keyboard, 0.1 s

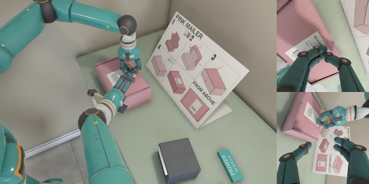R -50 571 482, 31 44 84, 32 -88 34, 59, tips 0 -39 146, 12 38 147, -12 38 147. L -41 665 660, 2 100 -1, 99 -2 -13, 0, tips 0 0 141, 12 4 143, -12 3 143. Base. Camera 763, -1 77 64, 100 1 0

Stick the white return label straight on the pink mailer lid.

L> a9 s5 thumb 0 4 2 index 0 -3 1 middle 0 -4 2
